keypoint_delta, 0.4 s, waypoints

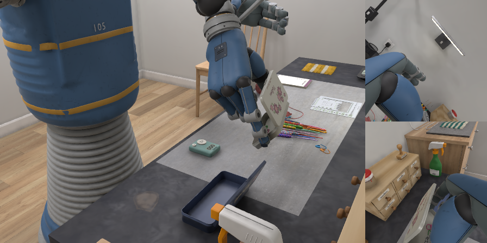R 190 347 724, 55 84 -6, -38 18 -90, 84, tips 26 -1 198, 26 147 200, 11 72 101, -19 69 90. L 226 194 1155, -1 13 -99, -100 4 1, 154, tips 26 17 196, 37 -167 199, 7 -168 200, -22 -169 194. Camera 524, -1 44 90, 100 2 0

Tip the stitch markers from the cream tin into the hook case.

R499498500493504485505498514t500513501i501487501m500500500r500500500 L500500500
